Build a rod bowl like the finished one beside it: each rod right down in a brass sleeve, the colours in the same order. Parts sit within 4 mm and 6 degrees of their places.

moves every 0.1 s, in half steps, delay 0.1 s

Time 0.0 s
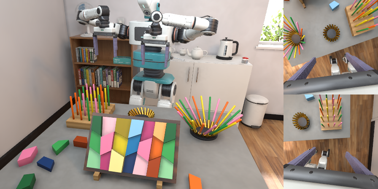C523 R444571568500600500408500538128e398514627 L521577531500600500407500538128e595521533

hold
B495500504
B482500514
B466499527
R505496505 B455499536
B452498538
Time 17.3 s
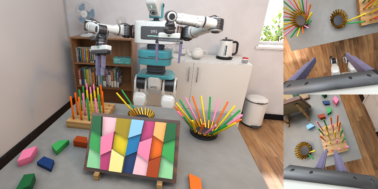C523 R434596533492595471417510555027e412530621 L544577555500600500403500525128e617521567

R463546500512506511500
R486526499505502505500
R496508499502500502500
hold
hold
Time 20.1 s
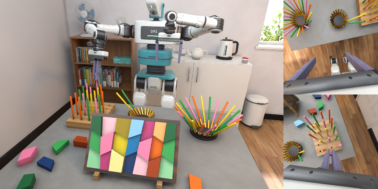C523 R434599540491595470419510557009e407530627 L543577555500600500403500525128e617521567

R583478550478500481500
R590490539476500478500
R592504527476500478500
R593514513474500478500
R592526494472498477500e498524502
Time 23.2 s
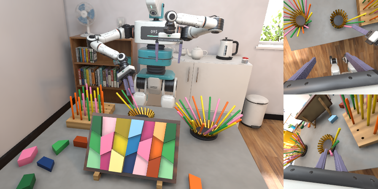C523 R486623532524569432433562540028e412556621 L544577555500600500403500525128e617521567

R473458519508506512500 L551498491496494501500
R458438503510512519500e498440489 L580496490491490502500
R445430479513516523500e510426476 L598494485487486501500
R435430463517516526500 L604492483488484499500
R433436452518518529500 L605492481488482499500
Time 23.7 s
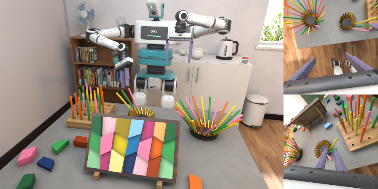C523 R474608530504578438428546553028e413541618 L565575551499600492401501514128e636524577

R432444446518518529500 L605492481488482499500
R433452442516518528500 L606494483488482499500
R430462437516518528500 L604494483485482501500
R427474434516518528500 L605496481485482501500
R425496432514516528500 L605500481488484499500
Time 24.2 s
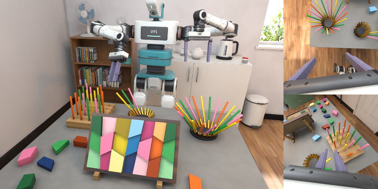C523 R455596514473584453430517570028e428531605 L594574546500598479400500497128e655532596

R429518435513516525500 L604506483490486498500
R451534454510512521500 L602516482494492499500
R474538478505508513500 L594526484498496500500
R490526491500504508500 L566534490
L534534495
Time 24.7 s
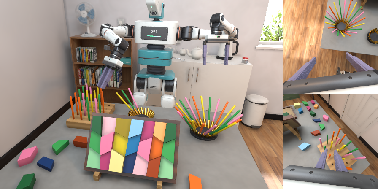C523 R444602504456582464436500577028e443536596 L619579542502597474400499490128e664539613

L513522497
R500502500500500500500
hold
hold
hold
hold
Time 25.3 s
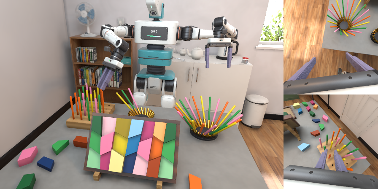C523 R444603503456582463436500577028e443536596 L620582542503597474400500490128e664540614

L498500500
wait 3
R498540500
R498576500
R500576500
R500546500
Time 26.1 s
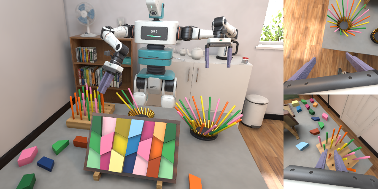C523 R444613503456582464436500577028e445542595 L620582542503597474400500490128e664540614

R502522500
hold
R500500500
R500498500500500500472
hold
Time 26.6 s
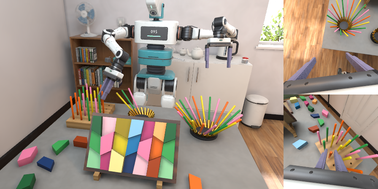C523 R444617503456582463436500577028e445544595 L620582542503597474400500490128e664540614

R500500500
hold
hold
hold
hold
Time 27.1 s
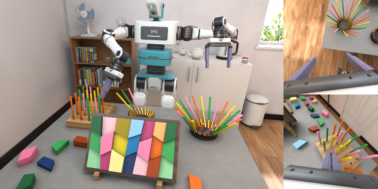C523 R444617503456582463436500577006e445544595 L620582542503597474400500490128e664540614

hold
hold
hold
R500488500
R500470500
R500448500
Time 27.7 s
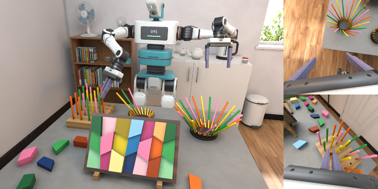C523 R444614503456582463436500577008e444542595 L620582542503597474400500490128e664540614

R503434503
R518426512493506494500
R533428526484514488500
R550440540481518485500
R563452549479520485500
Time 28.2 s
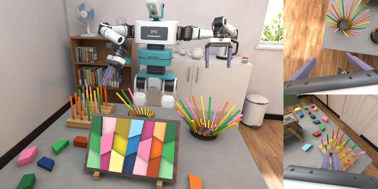C523 R451596509458581459443512581008e438532599 L620582542502597474400500490128e664540614

R568466554477520483500
R569478559477520483500
R570490563477520483500
R571502567479522483500
R570514569479520483500
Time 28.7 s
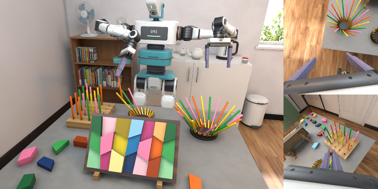C523 R469591525462577449463538585008e433528602 L620582542502597474400500490128e664540614

R571526567479518485500
R565538564481518485500
R560550559483518486500
R553564547483516486500
R543574534483516486500
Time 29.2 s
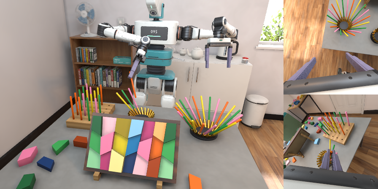C523 R486602542463572441483557580008e440537597 L620582542503597474400500490128e664540614

R528568521486512489500
R515550507491508494500
R506526501
hold
hold
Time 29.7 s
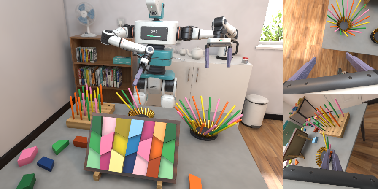C523 R490613544463570438491563577008e444545595 L620582542503597474400500490128e664540614

hold
R506512491
R512524484
R511524486
R507518487
R506522483500500500500
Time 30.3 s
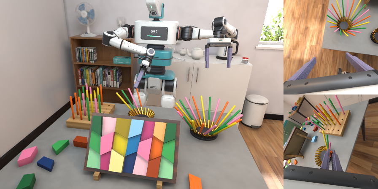C523 R492617542463570439491563577009e447547594 L620582542503597474400500490128e664540614

R510532476
R511540470
R510536474500498498518
R508526481
hold
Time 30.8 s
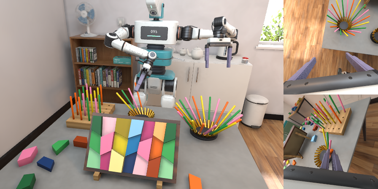C523 R494621539461569439491563577009e450550594 L620582543503597474400500490128e664540614

hold
hold
hold
R500498502498500500500
hold
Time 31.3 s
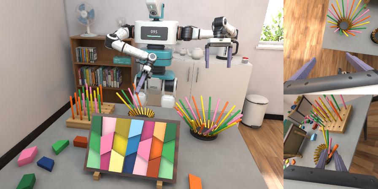C523 R494623537463570439491563577027e450551594 L620582542503597474400500490128e664540614

hold
hold
L500500500
hold
hold
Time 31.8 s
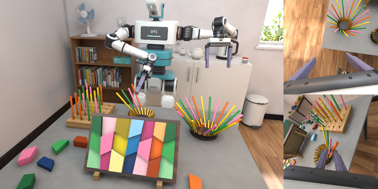C523 R494623537463569439491563577027e450551594 L620582542503597474400500490128e664540614

hold
hold
hold
hold
hold
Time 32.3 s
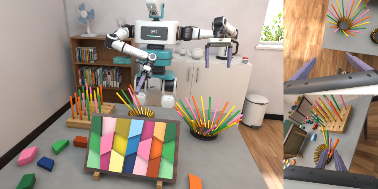C523 R494623537463569439491563577027e450551594 L620582542503597474400500490128e664540614

hold
hold
hold
hold
hold
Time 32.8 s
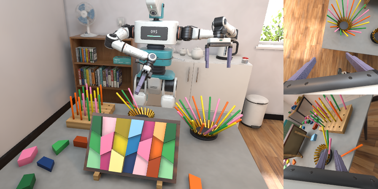C523 R494623537463569439491563577027e450551594 L620582542503597474400500490128e664540614

hold
hold
hold
hold
hold
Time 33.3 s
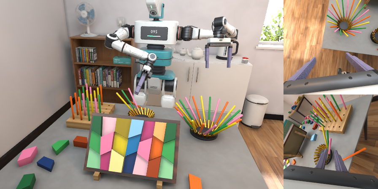C523 R494623537463569439491563577027e450551594 L620582542503597474400500490128e664540614

hold
hold
hold
hold
hold
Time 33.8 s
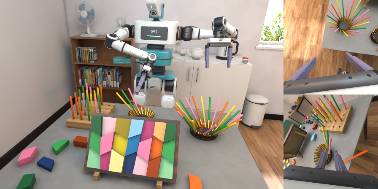C523 R494623537463569439491563577027e450551594 L620582542503597474400500490128e664540614

hold
hold
hold
hold
hold
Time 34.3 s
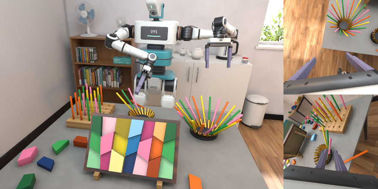C523 R494623537463569439491563577027e450551594 L620582542503597474400500490128e664540614

R496488509502504492500
R493476521502508482500
R489468530504512474500
R485470540505514468500
R484478544506514464500
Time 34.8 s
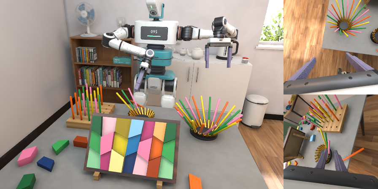C523 R492618542469576442506562578027e440549597 L620582542502597474400500490128e664540614

R484490545506514464500
R483502547506516466500
R484510545506516466500
R484518542506516466500
R487526538506516466500
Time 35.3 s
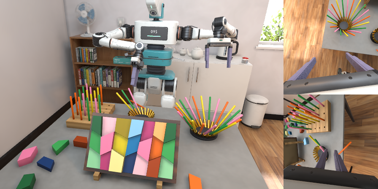C523 R488617554489586449536551578027e422552610 L620582542502597474400500490128e664540614

R488530534506514466500
R489532532506514464500
R489536530506514464500
R491540529506514466500
R492542525504516466500
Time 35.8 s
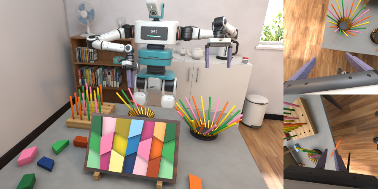C523 R485626564511588455560531574027e409559628 L620582542502597474400500490128e664540614

R493546523504516464500e470516567
R494552519506514464500
R495552515506514466500
R498544510504512474500
R499534506502508482500
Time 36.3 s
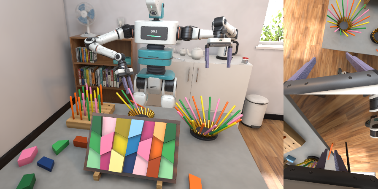C523 R483639569532584456576505565027e403564643 L620582542502597474400500490128e664540614

R500518502500504490500
hold
hold
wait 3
R502500500
hold
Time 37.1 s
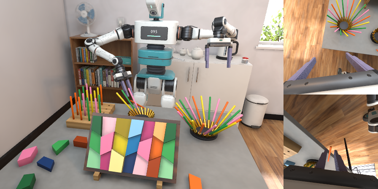C523 R483642569536582455578500563027e403565644 L620582542503597474400500490128e664540614

hold
hold
R509520488
R517540477
R519544478
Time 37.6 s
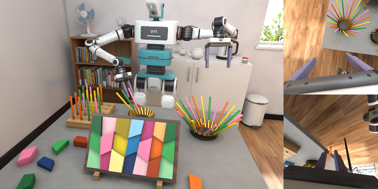C523 R485646567536582455578500563027e405568642 L620582542503597474400500490128e664540614

R517538481
R512528484
R509518490
R505508495e505500489
R500504498e502496492
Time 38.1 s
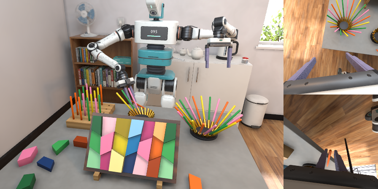C523 R488653563536582455578500563027e409572637 L620582542503597474400500490128e664540614

R500502498
hold
hold
R500500500500500500472
hold
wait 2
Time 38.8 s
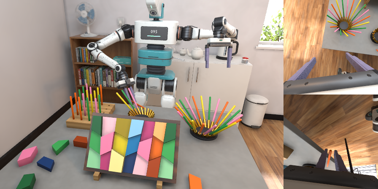C523 R488653563536582455578500563019e409572637 L620582542503597474400500490128e664540614

hold
hold
R500498500
R500488500
R500474500
R500458500
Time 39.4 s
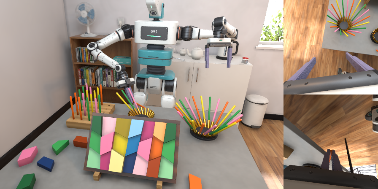C523 R488652563536582455578500563008e408571637 L620582542503597474400500490128e664540614

R500448500
R500464500
R500486500
hold
hold
